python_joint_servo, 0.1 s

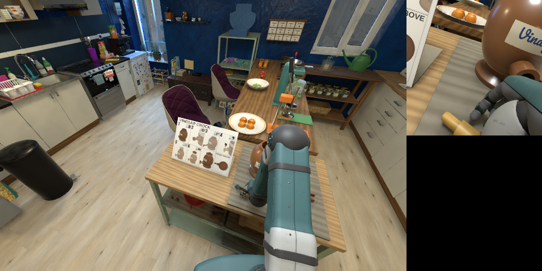R joints 12 51 130 -44 34, 515 -64 887, 23 29 -93, 78 -62 0, 24, tips 15 19 124, 15 74 125, 6 43 74. Torso joints 763. Base. Camera 26 173 1724, 76 0 -65, 0 -100 0
arm.servo_j([0.209, 0.895, 2.275, -0.766, 0.592])
arm.gripper.move(0.024)
arm.move_thumb(0.015, 0.019, 0.124)
arm.move_index(0.015, 0.074, 0.125)
arm.move_middle(0.006, 0.043, 0.074)
torso.move(0.763)
base.move(0.000, 0.000, 0.000)

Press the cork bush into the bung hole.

arm.servo_j([0.257, 0.781, 2.336, -0.717, 0.614])
arm.move_middle(0.006, 0.043, 0.073)
